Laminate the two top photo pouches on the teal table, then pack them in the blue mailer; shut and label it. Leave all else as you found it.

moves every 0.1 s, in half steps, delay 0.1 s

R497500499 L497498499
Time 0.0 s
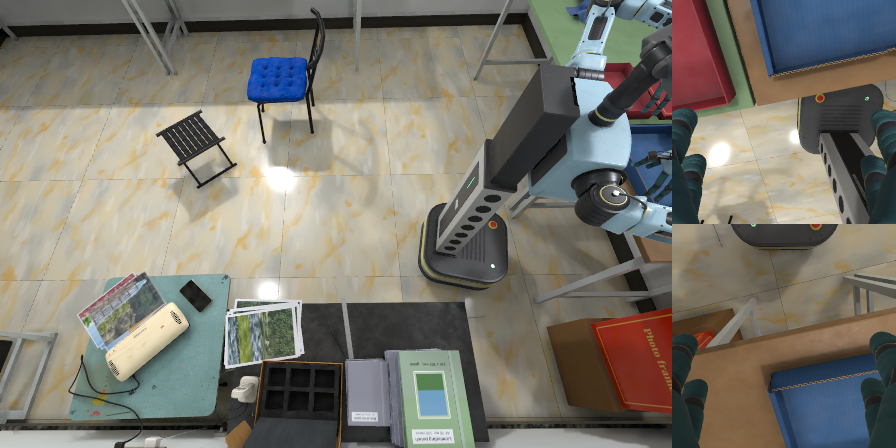C565 R758727395500600500520500598112t519434631i519566631m481566631r481434631e739682322 L775711472500600500480500402112t519566631i519434631m481434631r481566631e722661527

B497500496
B488501486
R496498498 B476502473
B464503460
B454504449
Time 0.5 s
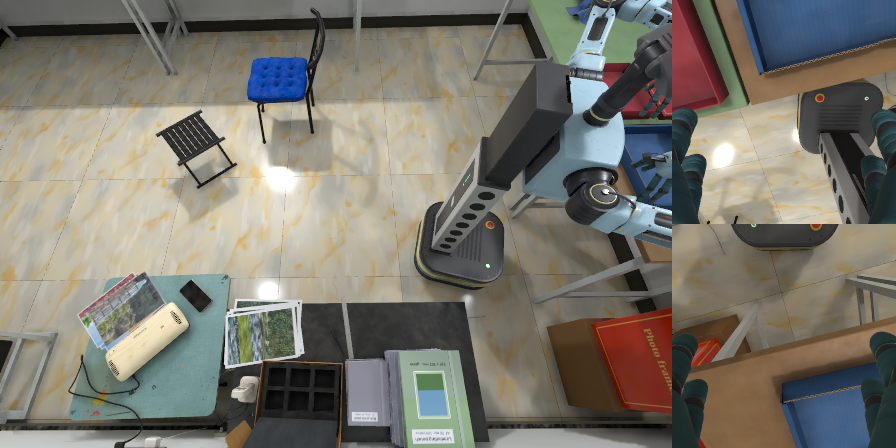C565 R748727391499600500528500596112t519434631i519566631m481566631r481434631e723682320 L771711466500600500472500404112t519566631i519434631m481434631r481566631e721661526

B446505439
L497500499 B441506433
B438507429
B437508428
B438507430
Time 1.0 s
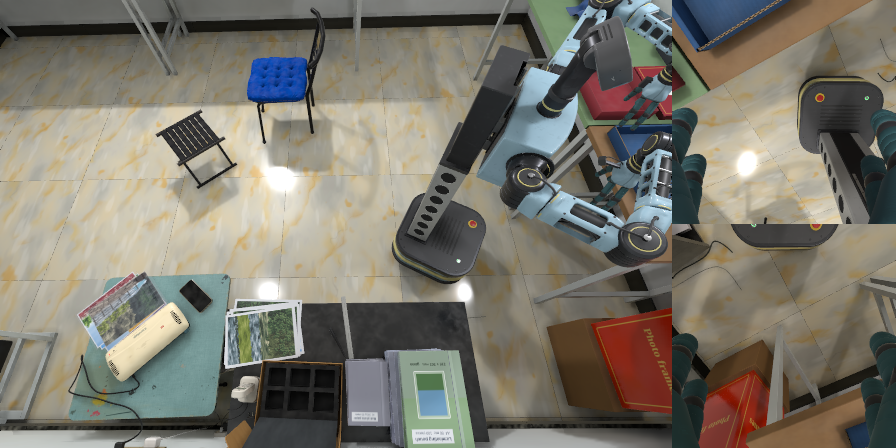C565 R709727385500600500551500586112t519434631i519566631m481566631r481434631e667682322 L750710452500600500449500414112t519566631i519434631m481434631r481566631e718661522

B442506434
B448505441
B456504451
B467503462
B478502475
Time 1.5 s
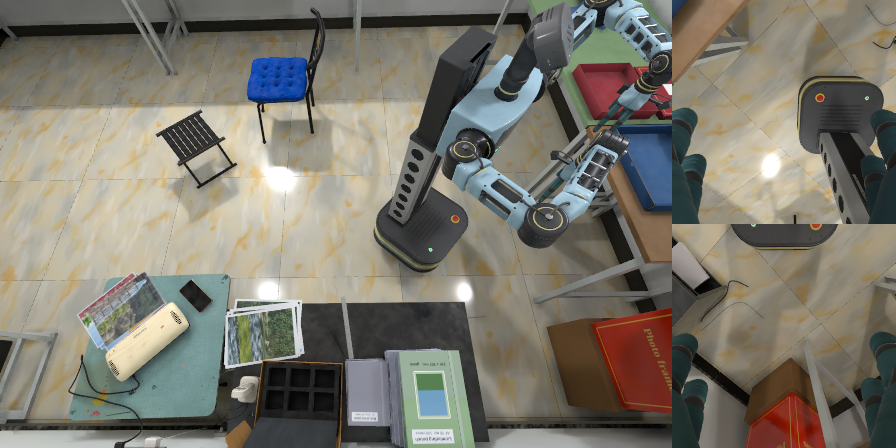C565 R676727388500600500569500573112t519434631i519566631m481566631r481434631e624682335 L730710445500600500431500427112t519566631i519434631m481434631r481566631e715660519

B490501488
B498499495
B500496493
B499493486
B497490479
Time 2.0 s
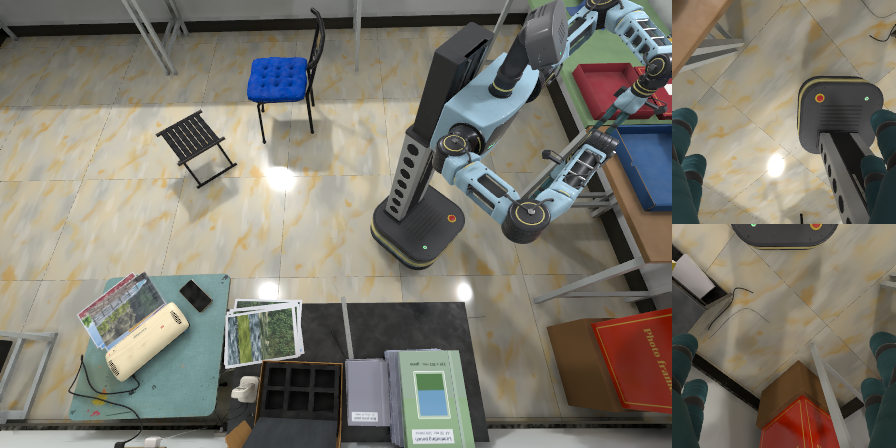C565 R673727386499600500571500570112t519434631i519566631m481566631r481434631e616682335 L729711441499600500429500430112t519566631i519434631m481434631r481566631e715660516

B496487473
B496484467
B495482461
B494479455
B494476449
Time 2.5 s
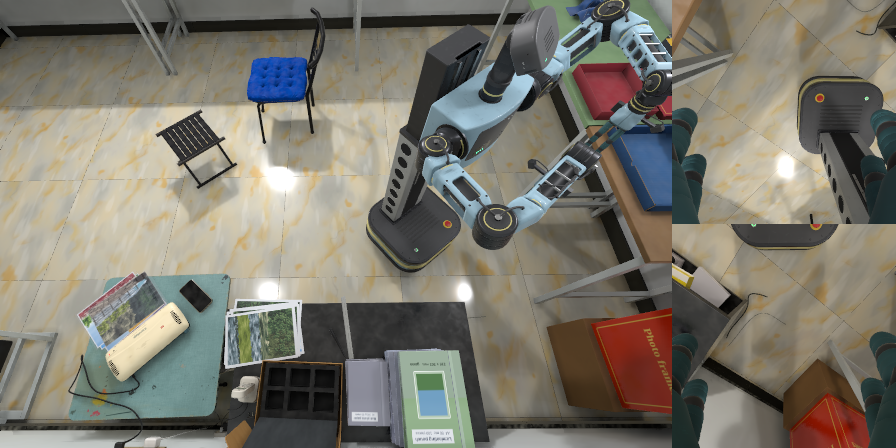C565 R655727374500600500580500560112t519434631i519566631m481566631r481434631e592682332 L718711421500600500420500440112t519566631i519434631m481434631r481566631e714660497

B493474444
B492472440
B491470436
B490468431
B490466427
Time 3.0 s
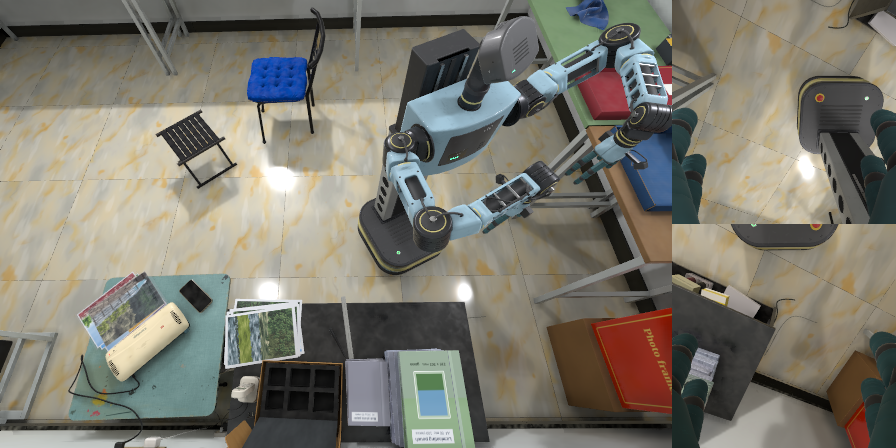C565 R621727359500600500592500540112t519434631i519566631m481566631r481434631e550682333 L694711389500600500408500460112t519566631i519434631m481434631r481566631e708661465

B489465425
B489464422
B488463420
B488462418
B488461417
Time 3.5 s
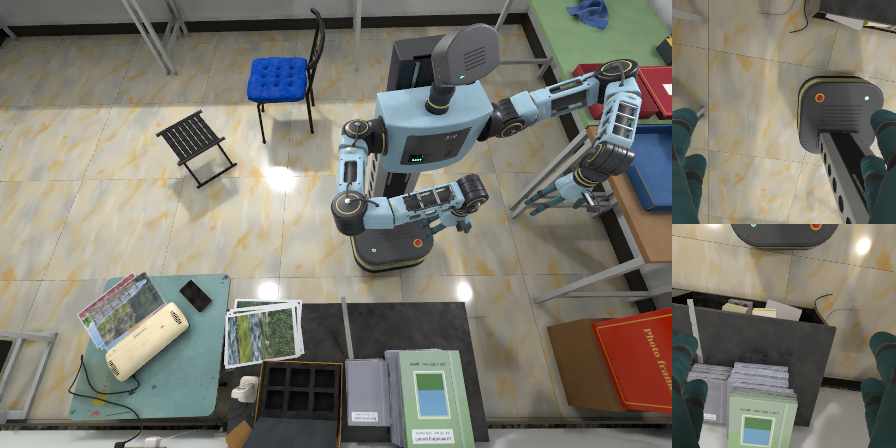C565 R575727352500600500599500510112t519434631i519566631m481566631r481434631e499682348 L653711360500600500401500489112t519566631i519434631m481434631r481566631e689661427

B488461416
B488461416
B488461416
B488462417
B488463419
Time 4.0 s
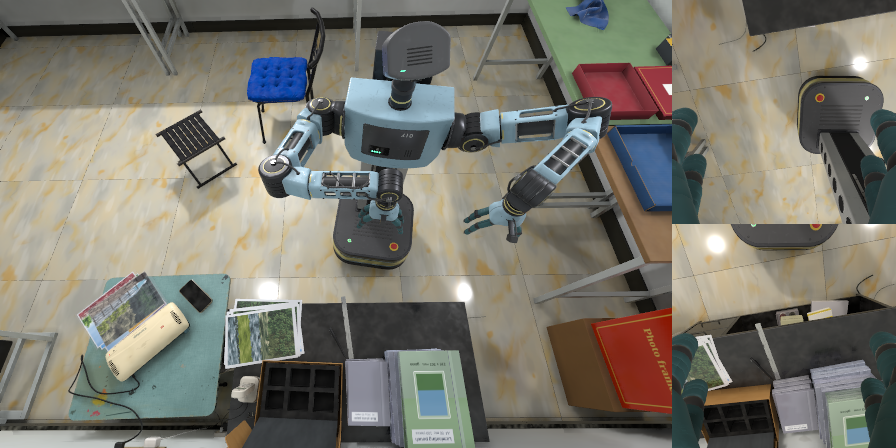C565 R525727360500600500598500478112t519434631i519566631m481566631r481434631e452682380 L602711342500600500402500521112t519566631i519434631m481434631r481566631e657661395

B488463421
B489464423
B490466426
B490467429
B491468433
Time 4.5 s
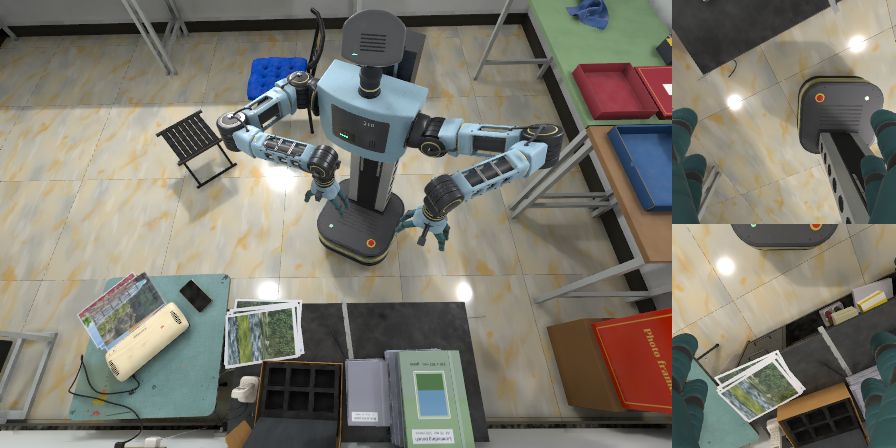C565 R485727381500600500587500451112t519434631i519566631m481566631r481434631e421682421 L553711342500600500413500549112t519566631i519434631m481434631r481566631e621661376

B491471437
B492473441
B493475446
B494477452
B494480458
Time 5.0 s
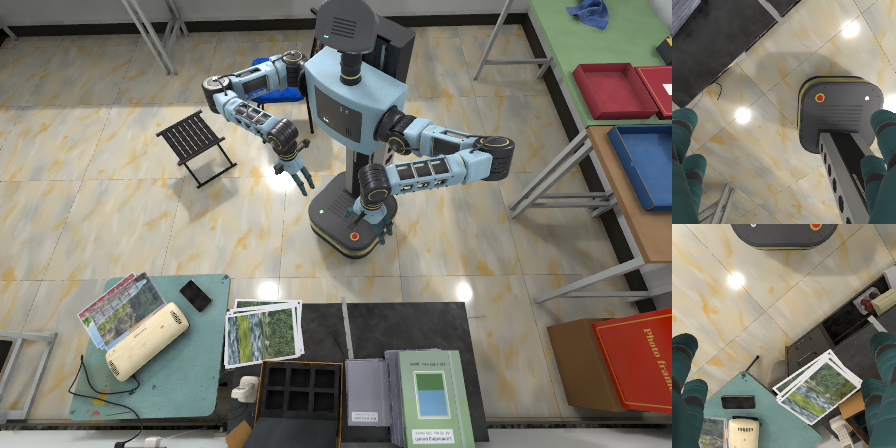C565 R459727404500600500575500433112t519434631i519566631m481566631r481434631e406682457 L517711351500600500425500566112t519566631i519434631m481434631r481566631e592661369

B495483463
B496486469
B497488475
B498491482
B499495489
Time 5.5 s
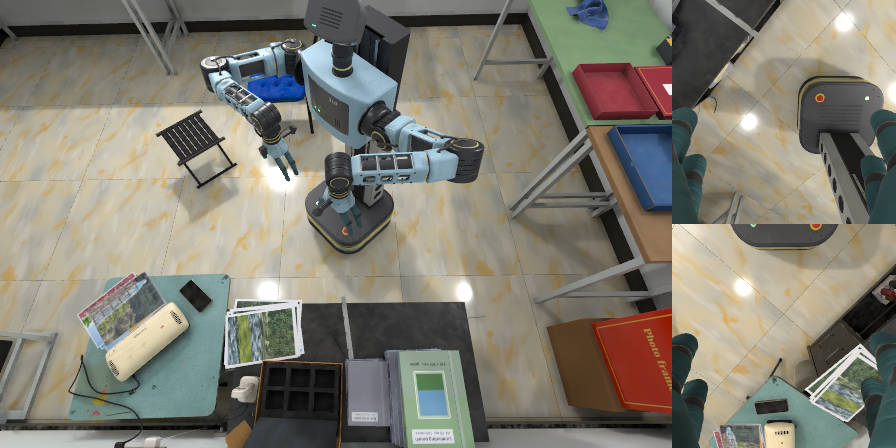C565 R449727417500600500567500426112t519434631i519566631m481566631r481434631e401682476 L500711358500600500433500574112t519566631i519434631m481434631r481566631e576661368

B500498495
hold
hold
hold
hold
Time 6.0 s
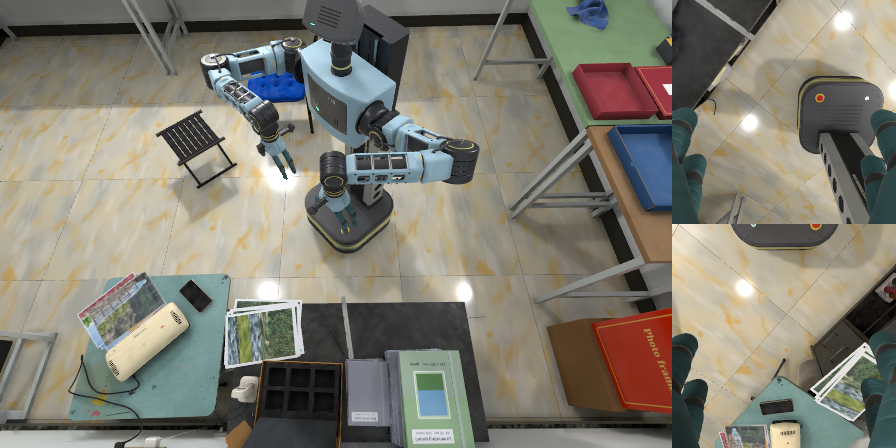C565 R448727418500600500566500425112t519434631i519566631m481566631r481434631e401682477 L499711358500600500434500575112t519566631i519434631m481434631r481566631e575661368

hold
B501498501
B505495502
B509491504
B513487507
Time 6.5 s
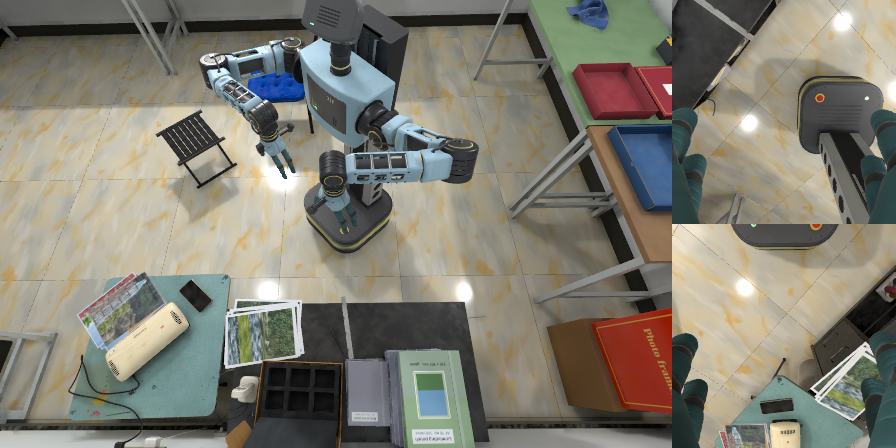C565 R446727418500600500567500425112t519434631i519566631m481566631r481434631e398682477 L498711359500600500433500574112t519566631i519434631m481434631r481566631e573660369

B516483509
B520480510
B524476512
B528473514
B531469516
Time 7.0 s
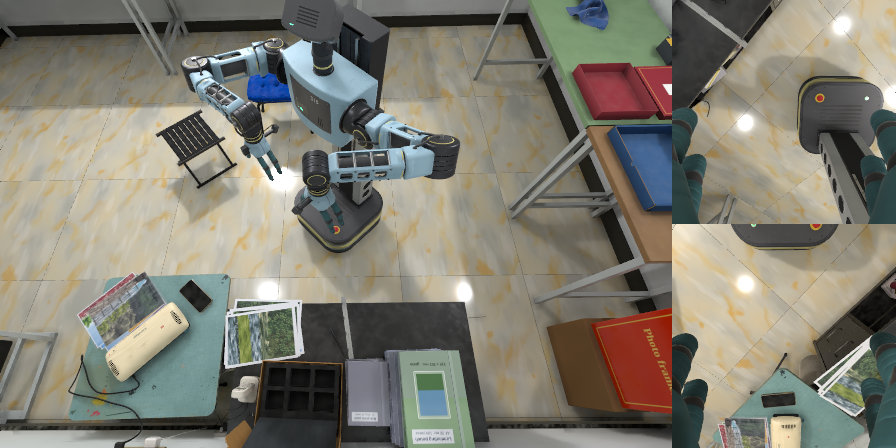C565 R431727416500600500570500428112t519434631i519566631m481566631r481434631e381682473 L486711359500600500430500572112t519566631i519434631m481434631r481566631e560660372

B534466518
B537463519
B539461520
B542458522
B545456523
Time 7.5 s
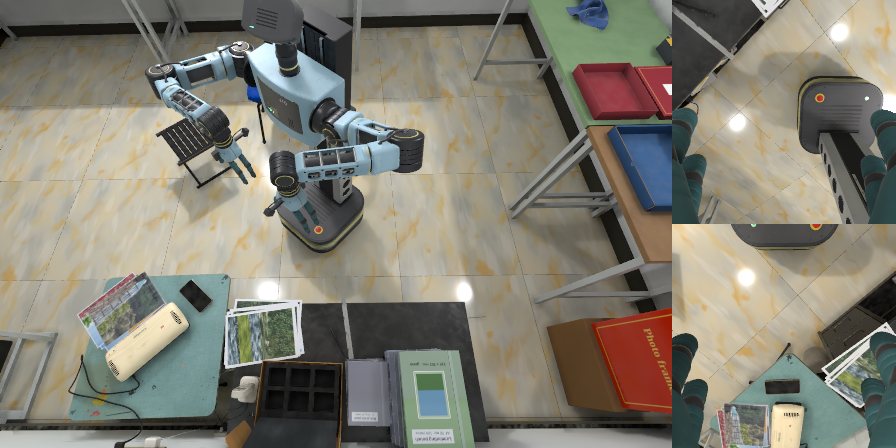C565 R407727411500600500575500434112t519434631i519566631m481566631r481434631e352682464 L465711358500600500425500566112t519566631i519434631m481434631r481566631e539660377

B547454524
B548453525
B550451526
B551450526
B551449526
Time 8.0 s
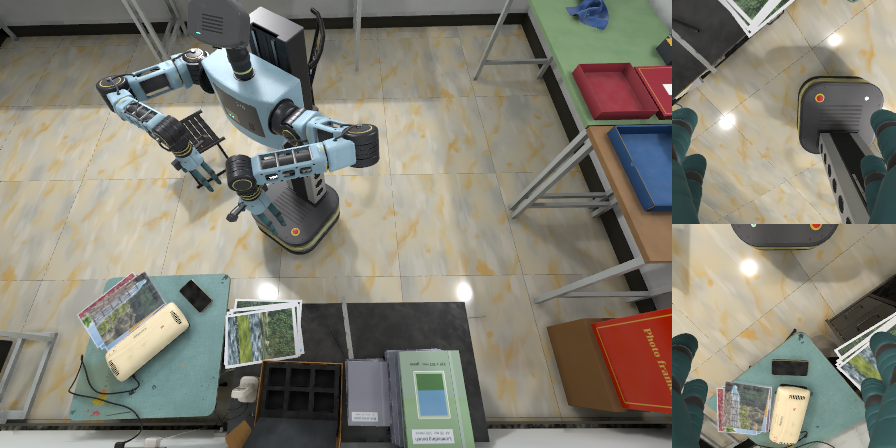C565 R376727402500600500581500441112t519434631i519566631m481566631r481434631e316682449 L439711355500600500419500558112t519566631i519434631m481434631r481566631e510660381

B552449527
B553449527
B552449527
B551449526
B551450526
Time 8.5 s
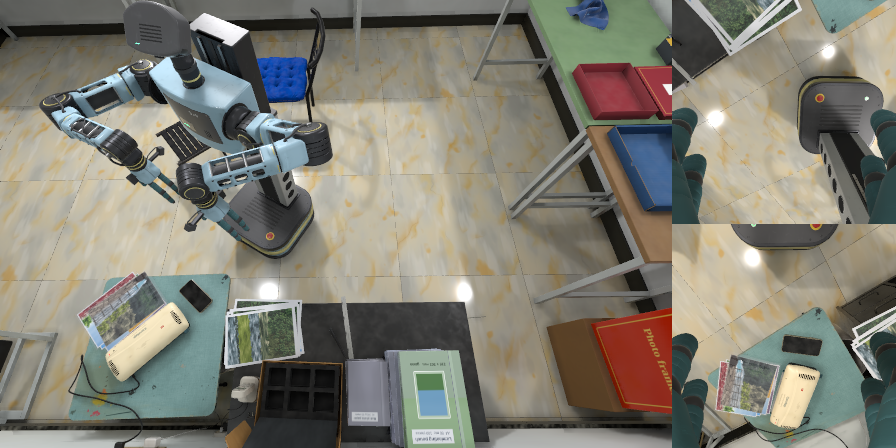C565 R344727389500600500587500450112t519434631i519566631m481566631r481434631e280682430 L411711349500600500413500550112t519566631i519434631m481434631r481566631e480661383

B550451526
B549452525
B547454524
B545456523
B543458522
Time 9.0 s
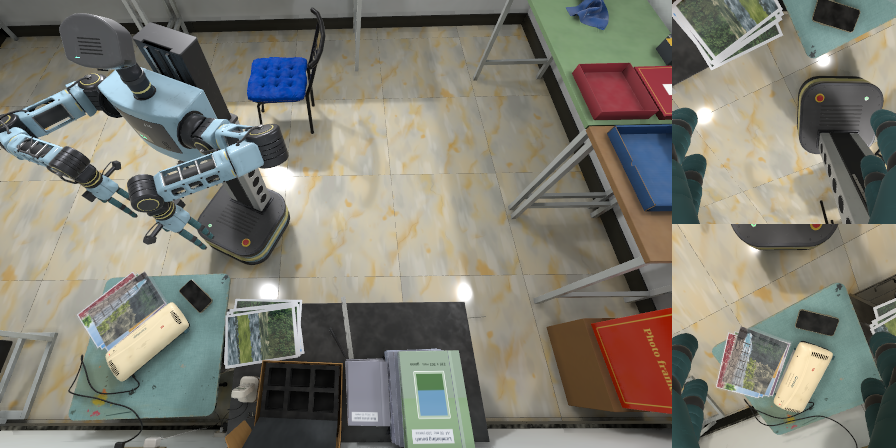C565 R315727375500600500591500458112t519434631i519566631m481566631r481434631e248682409 L386711341500600500409500541112t519566631i519434631m481434631r481566631e452661381

B540460521
B537462519
B534465518
B531469516
B528472515
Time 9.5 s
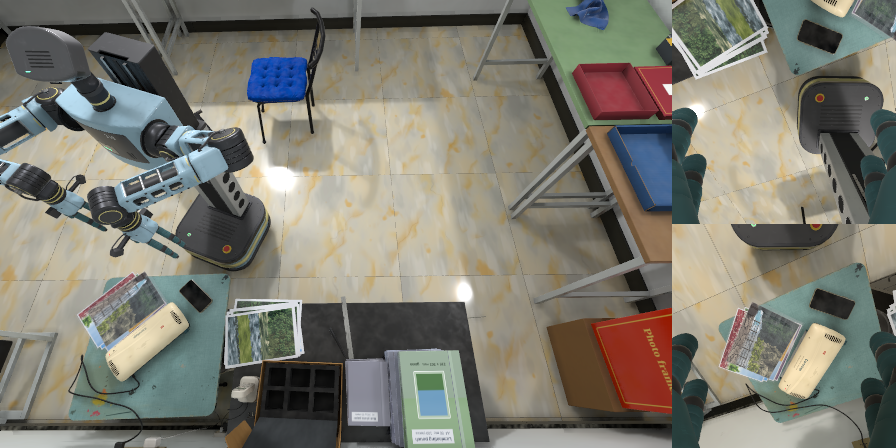C565 R294727362500600500594500465112t519434631i519566631m481566631r481434631e225682392 L368710334500600500406500535112t519566631i519434631m481434631r481566631e430661378

B525475513
B521479511
B517483509
B513487507
B510490505
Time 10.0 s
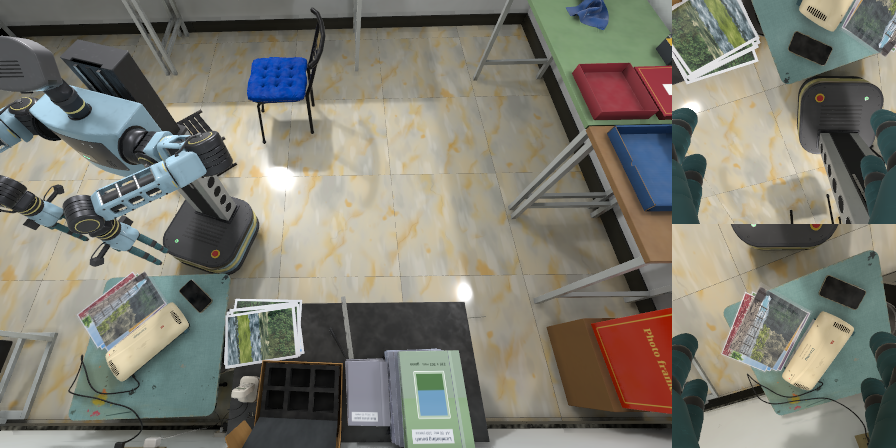C565 R284727354500600500595500469112t519434631i519566631m481566631r481434631e213682381 L358711329500600500405500531112t519566631i519434631m481434631r481566631e419661376

B506494503
hold
hold
hold
hold
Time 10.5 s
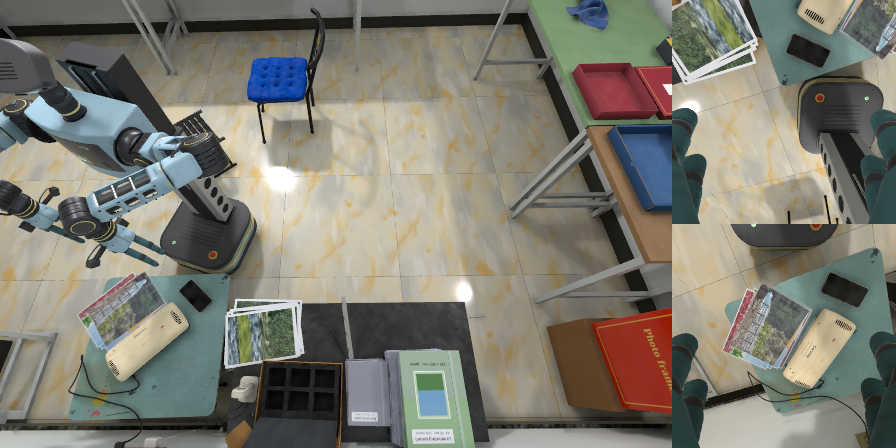C565 R283727353500600500595500469112t519434631i519566631m481566631r481434631e212682380 L357711328500600500405500530112t519566631i519434631m481434631r481566631e417661375

hold
hold
hold
hold
R486512504t500508500i500492500m500492500r500508500 L485510510t500492500i500508500m500508500r500492500
R473524506t500512500i500488500m500488500r500512500 L474520515t500488500i500512500m500512500r500488500
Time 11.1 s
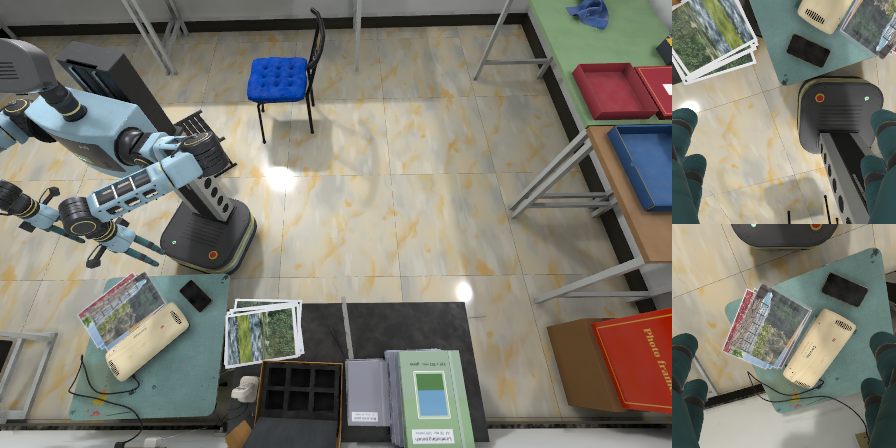C565 R282727353500600500595500469112t519436631i519564631m481564631r481436631e211682380 L357711328500600500405500530112t519564631i519436631m481436631r481564631e417660375

R473524506t500511500i500489500m500489500r500511500 L474520515t500489500i500512500m500512500r500488500
R482514505t500511499i500490499m500490499r500510499 L483510511t500489500i500511500m500511500r500489500
Rt500511500i500489500m500489500r500511500 Lt500489500i500511500m500511500r500489500
Rt500511500i500489500m500489500r500511500 Lt500489500i500511500m500511500r500489500
Rt500512500i500488500m500488500r500512500 Lt500489500i500511500m500511500r500489500
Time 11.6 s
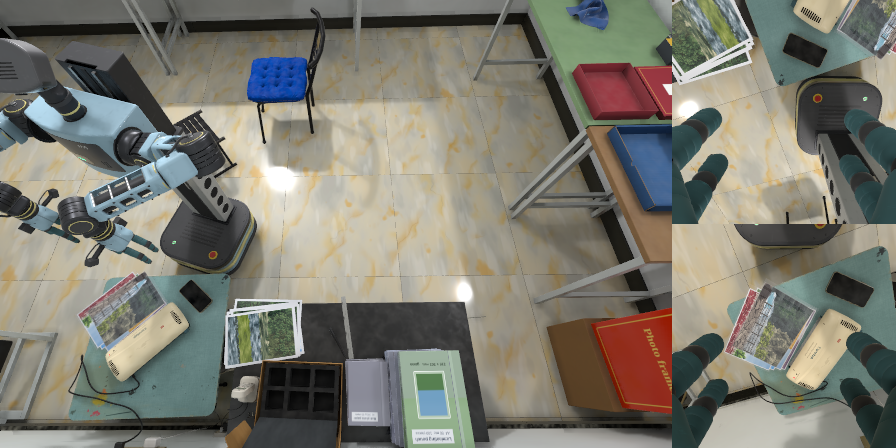C565 R279730353500600500595500469075t519455631i519546631m481546631r481454631e209684382 L354714330500600500405500530075t519545631i519454631m481454631r481546631e416659374

Rt500511500i500489500m500489500r500511500 Lt500489500i500511500m500511500r500489500
Rt500505500i500490500m500490500r500510500 Lt500489500i500511500m500511500r500489500
Rt500504500i500495500m500495500r500505500 Lt500488500i500511500m500511500r500489500
R498498504t500501500i500499500m500499500r500501500 L498498504t500489500i500512500m500512500r500488500
Rt500507499i500492499m500492499r500508499 Lt500494500i500511500m500511500r500489500
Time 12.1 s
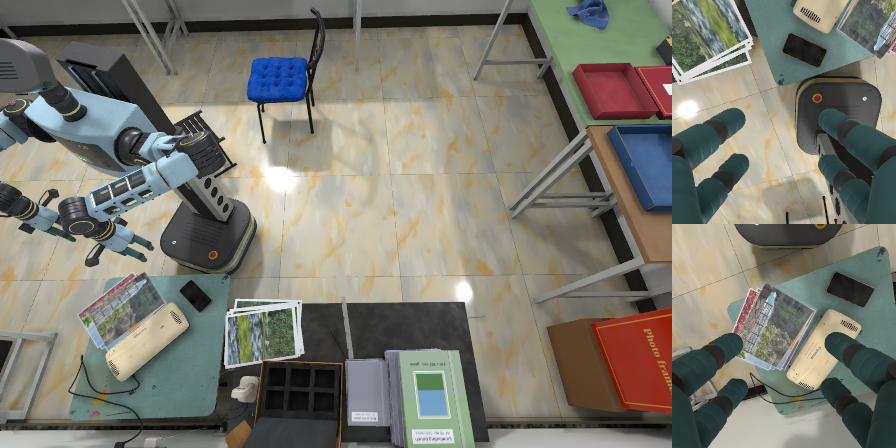C565 R279730353500600500595500469053t519466631i519535631m481535631r481465631e209684382 L354714330500600500405500530041t519527632i519469632m481470632r481530632e416659374

Rt500501500i500499500m500499500r500501500 Lt500496500i500506500m500506500r500494500
Rt500506499i500491498m500491498r500509498 L498498504t500496499i500504499m500504499r500496499
Rt500498500i500501500m500501500r500499500 Lt500499500
Ri500502500m500502500r500498500
hold
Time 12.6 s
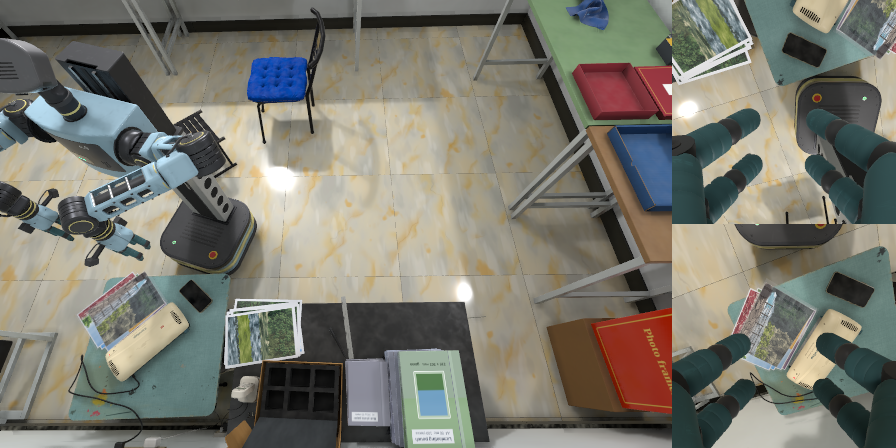C565 R279730354500600500595500469046t519468631i519531631m481531631r481469631e208684382 L353713330500600500405500530030t519523631i519477631m481477631r481523631e416659374

R498500501
R496502498497502499500
R492508488493504500500
R488514474486506500500
R481520460478508500500e488516508
R475526447470512498500e480526513
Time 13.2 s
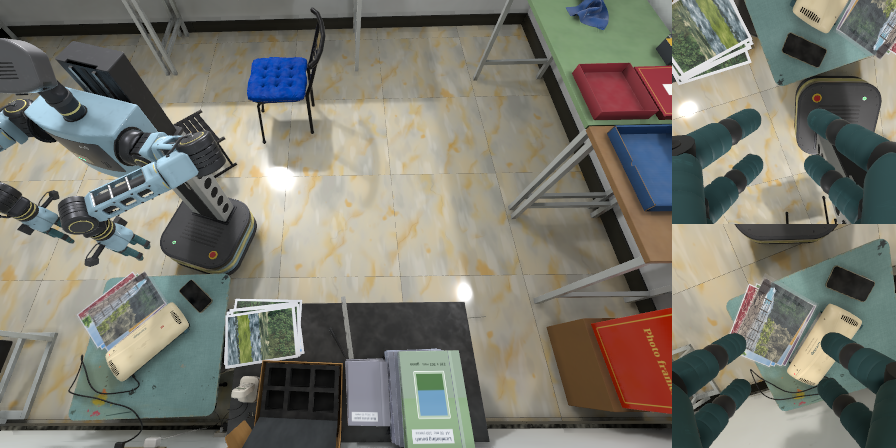C565 R278732351500600496594499467049t519467631i519533631m481533631r481467631e207685382 L353713330500600500405500530030t519523631i519477631m481477631r481523631e416659374

R467530436465514497500e473534518
R457532425458516499500e473534520
R448532417452516500500e469538525 Le499500498
R440532413445516503500e466542532
R431526411438516505500e465548538
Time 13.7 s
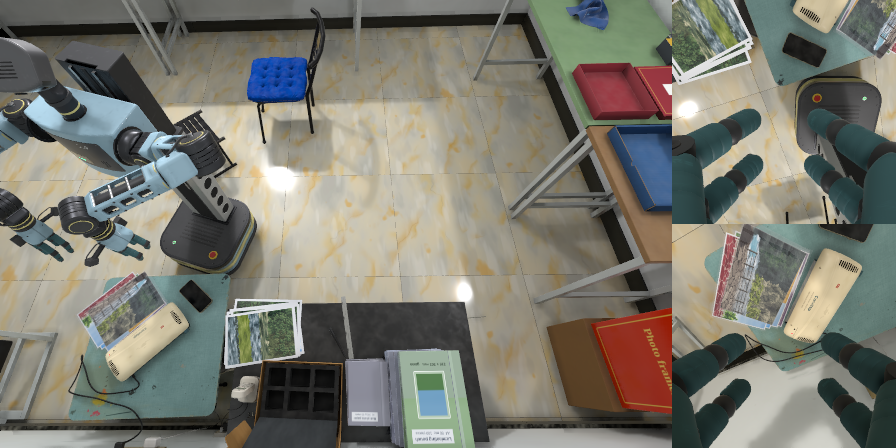C565 R270738335499595470591488459050t519467631i519533631m481533631r481467631e202692387 L353713330500600500405500530030t519523631i519477631m481477631r481523631e416659374

R425520413434512505500e462548544
R421512418429510509500e461550550
R419506429427504513500e461550557
R422496444426498518500e463552563
R427488459425492521500e463548570
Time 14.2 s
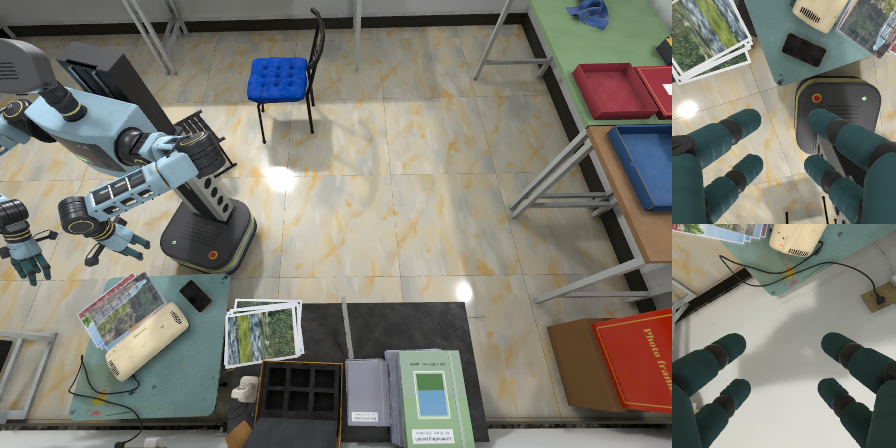C565 R254741316491571430589474462050t519467631i519533631m481533631r481467631e194702397 L353713330500600500405500530030t519523631i519477631m481477631r481523631e416659374

R437480477424488526500e465544574
R447474492426482533500e467540577
R455468508427478539500
R460464519432476545500
R464462526433476551500
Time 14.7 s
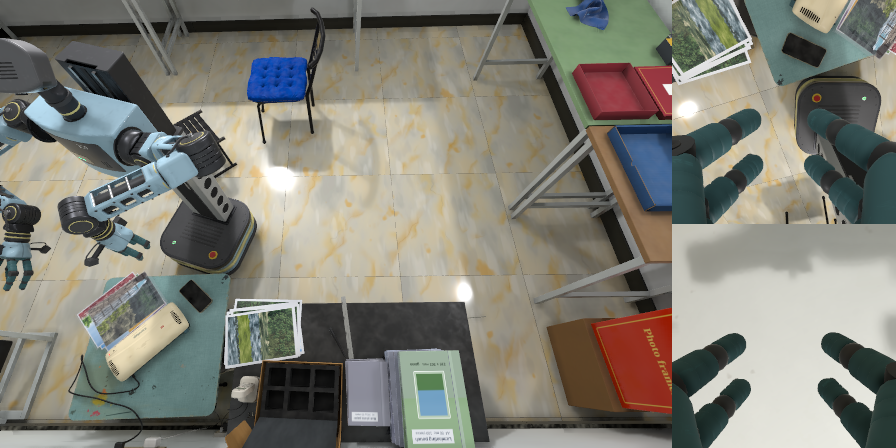C565 R242736311490525404597480485050t519467631i519533631m481533631r481467631e187709412 L353713330500600500405500530030t519523631i519477631m481477631r481523631e416659374

R469464533437476556500
R474470537441474563500
R480482542446472567500
R489498548451470571500
R497518557458466571500
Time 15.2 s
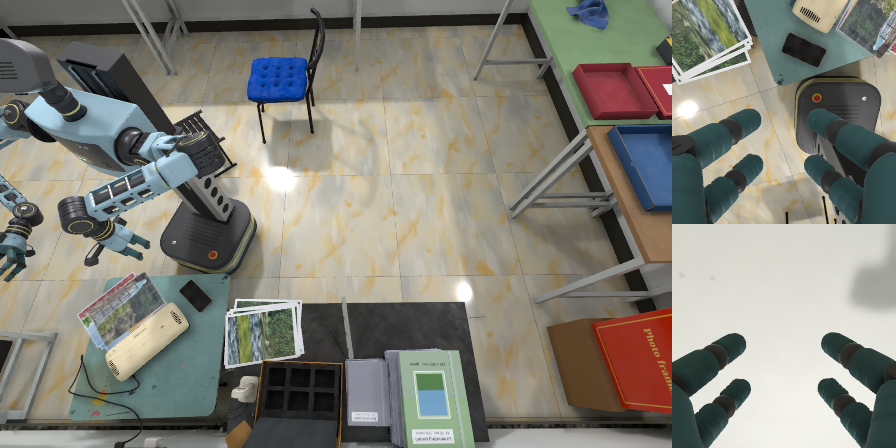C565 R236728318507482402598519503050t519467631i519533631m481533631r481467631e184710425 L353713330500600500405500530030t519523631i519477631m481477631r481523631e416659374

R506538563467464573500
R510558570475462571500
R511574574483462572500
R509588578490462569500
R505596580496462567500
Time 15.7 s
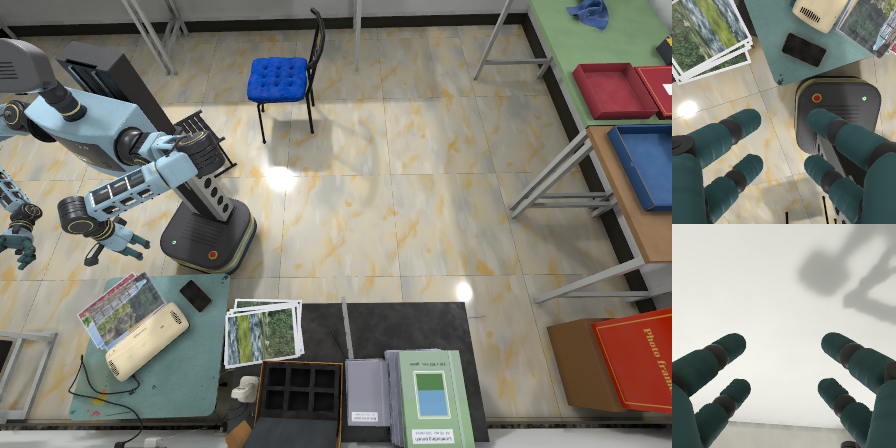C565 R238738331542476413573566517050t519467631i519533631m481533631r481467631e182707433 L353713330500600500405500530030t519523631i519477631m481477631r481523631e416659374

R500600579500464562500
R494600578504466557500
R488596575507470553500e499492527
R484590570508474548500e499494532
R483580564509478542500e499494524
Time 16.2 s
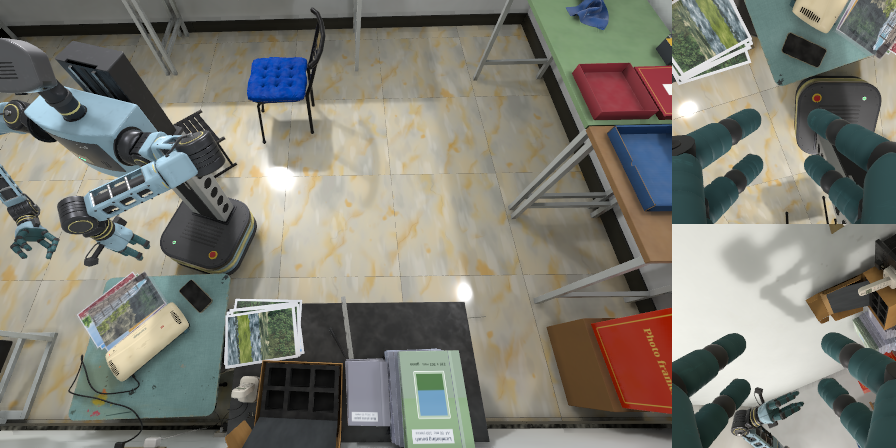C565 R238758347567500426535589531050t519467631i519533631m481533631r481467631e181705439 L353713330500600500405500530030t519523631i519477631m481477631r481523631e416659374

R483566557508482533500
R485554546508484526500
R489538534506488520500
R493524522
hold
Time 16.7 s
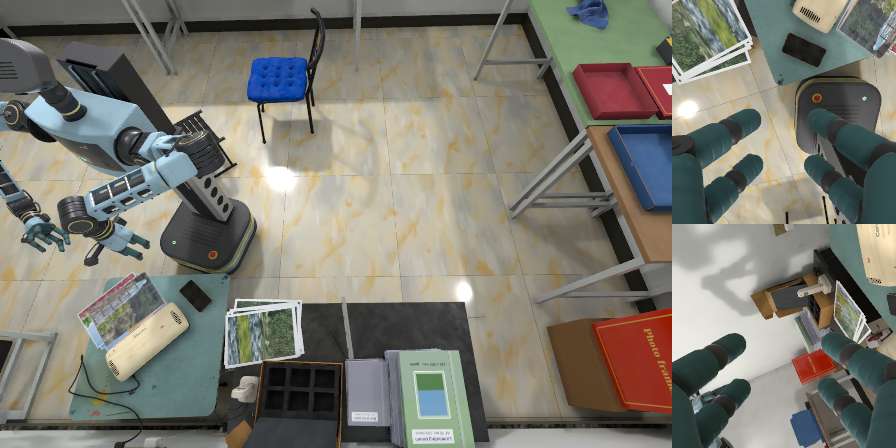C565 R235771357573518434512592538050t519467631i519533631m481533631r481467631e181703442 L353713330500600500405500530030t519523631i519477631m481477631r481523631e416659374

hold
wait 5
R503498501
hold
hold
R501500502
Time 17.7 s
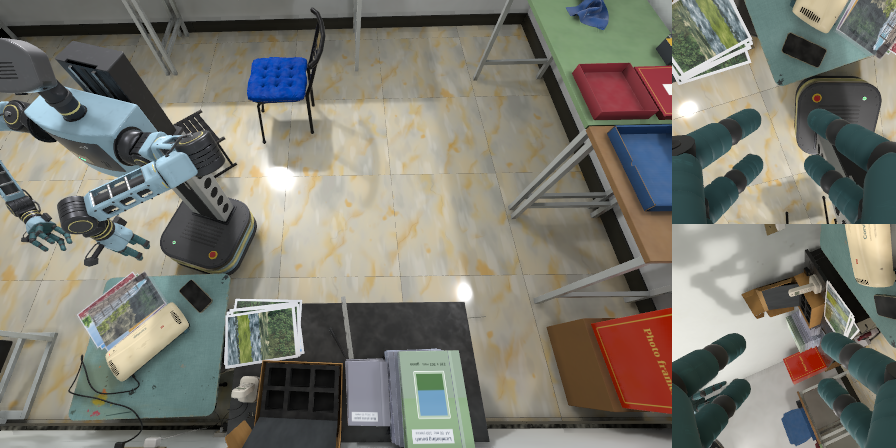C565 R235772358573519435510592538050t519467631i519533631m481533631r481467631e181703442 L353713330500600500405500530030t519523631i519477631m481477631r481523631e416659374

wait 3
L497504499501500504500
L492518496503500512500
L484538487505500526500
L474562479507500539500e522558490
L462584472507500553500e528578491
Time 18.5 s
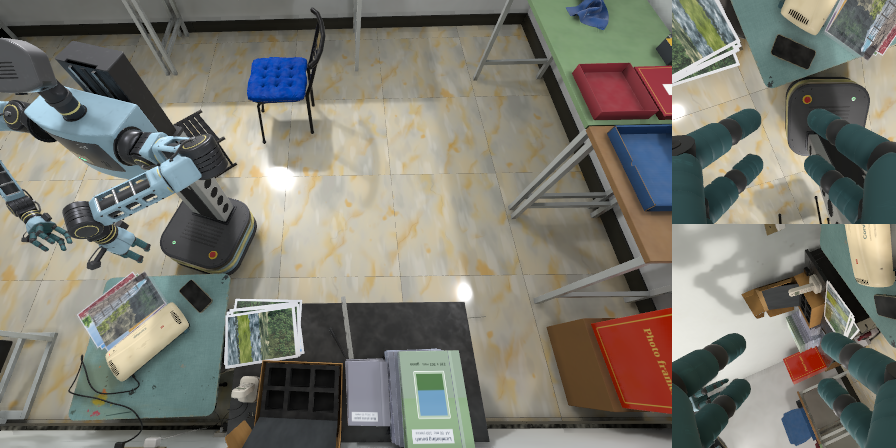C565 R235772358573519435510592538050t519467631i519533631m481533631r481467631e181703442 L350719329488599503405488530030t519523631i519477631m481477631r481523631e418664373

L450604468507496565500e531602492
L437622467505492576500e531630496
L426638472505484583500e532656508
L416654481500476587500e518676519
L406664495497466586500e507688539
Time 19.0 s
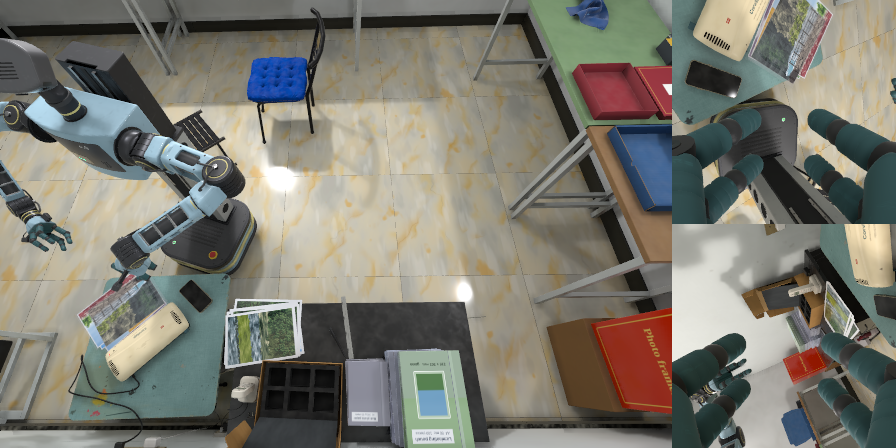C565 R235772358573519435510592538050t519467631i519533631m481533631r481467631e181703442 L337744322440580505423441523030t519523631i519477631m481477631r481523631e424690373

L395668515495458583500e487694557
L388668538494448574500e469686576
L380660565494440564500e448678595
L373646591497436553500e430664611
L367622614499434542500e413646622
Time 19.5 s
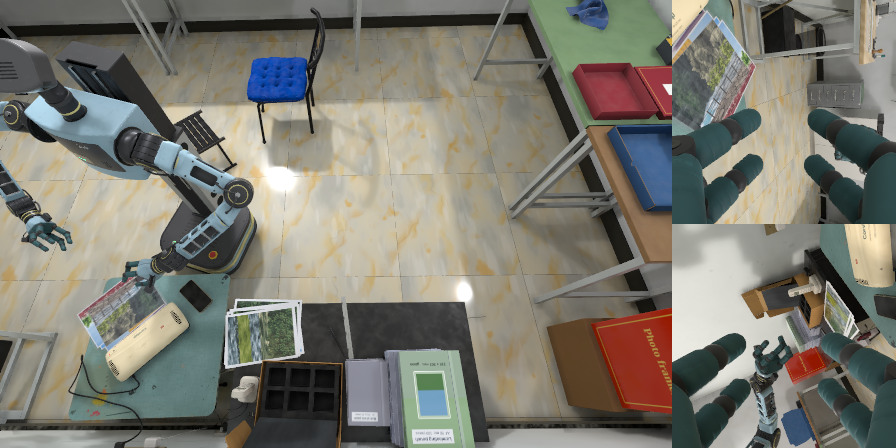C565 R235772358573519435510592538050t519467631i519533631m481533631r481467631e181703442 L310779332411537473461408502030t519523631i519477631m481477631r481523631e417728388

L365594633503436529500e399622627
L366564642506438520500e392598627
L369532642508444512500e388574620
L379502636511450505500e388552610
L391480622510456501500e394534597
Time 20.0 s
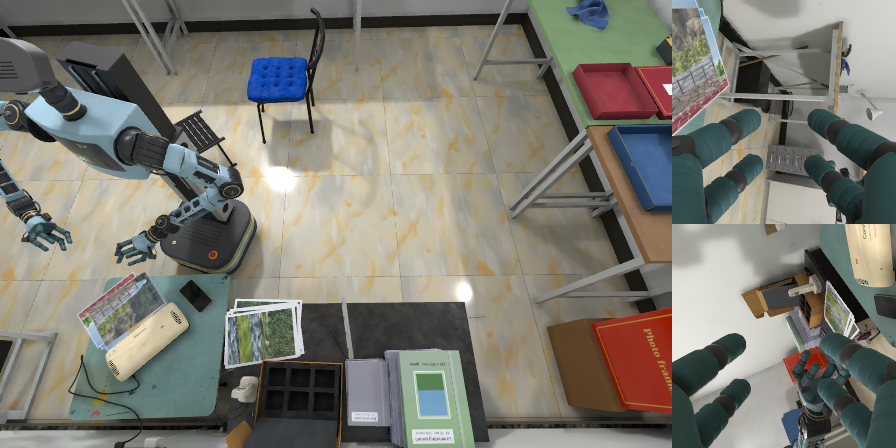C565 R235772358573519435510592538050t519467631i519533631m481533631r481467631e181703442 L286789356424528442475404487030t519523631i519477631m481477631r481523631e395749413

L407466605512464499500e402520584
L425460586511472498500e417510570
L444460564511478498500e434504553
L462468544508486497500
L479478526504492499500
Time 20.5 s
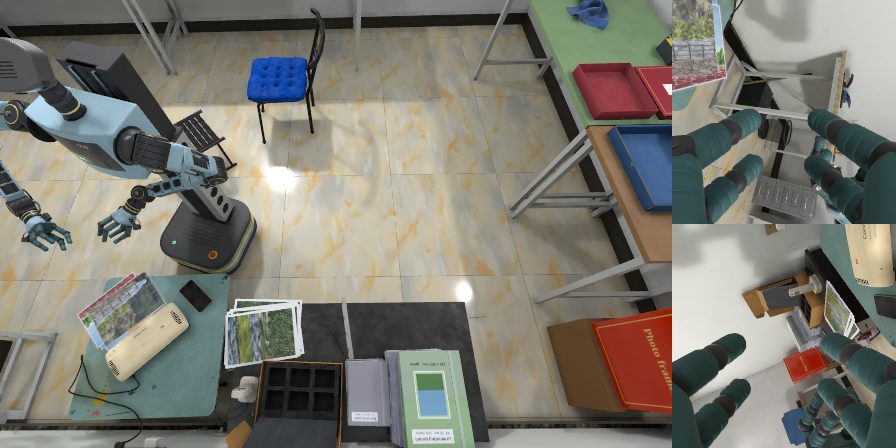C565 R235772358573519435510592538050t519467631i519533631m481533631r481467631e181703442 L271783372438534429477406475030t519523631i519477631m481477631r481523631e379752427

hold
L498496504
hold
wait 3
L504500499
L506500498
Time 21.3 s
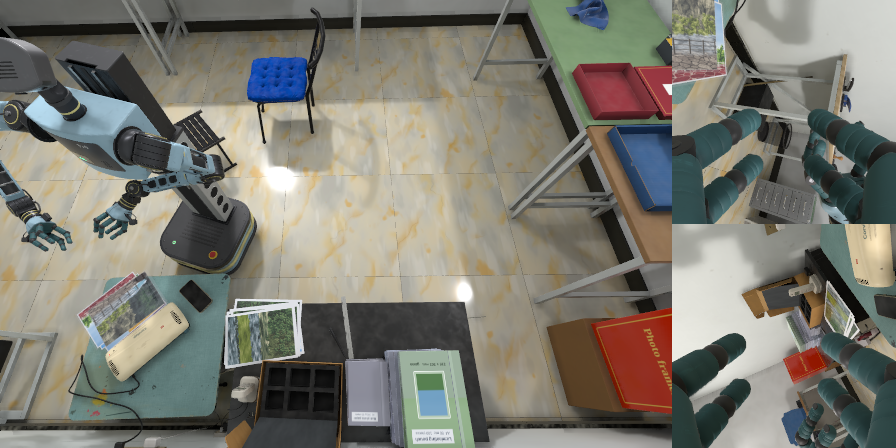C565 R235772358573519435510592538050t519467631i519533631m481533631r481467631e181703442 L269781374439534429478406474030t519523631i519477631m481477631r481523631e377751429

hold
hold
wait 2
R503502501 L500504500
R503508501e501510502 L501510502e499510498
R503518501e499522503 L503520501e499522498
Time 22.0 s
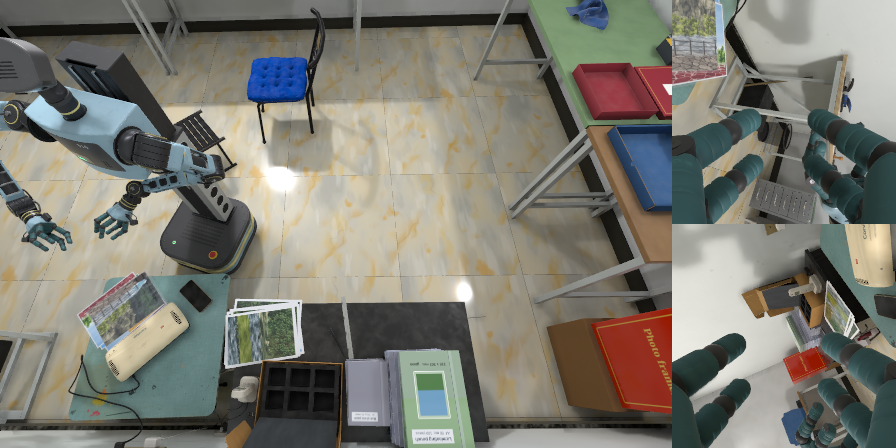C565 R235773358573519435510592538050t519467631i519533631m481533631r481467631e181704442 L270782374439534429478406474030t519523631i519477631m481477631r481523631e377752428

R501530502e499532503 L503530501e500534500
R500540500e499542503 L502540499e500544500
R500550500e500550500 L500550500e498550501
R502560499e501558497 L500560500e499554498
R503566501e501562494 L501566502e498556497
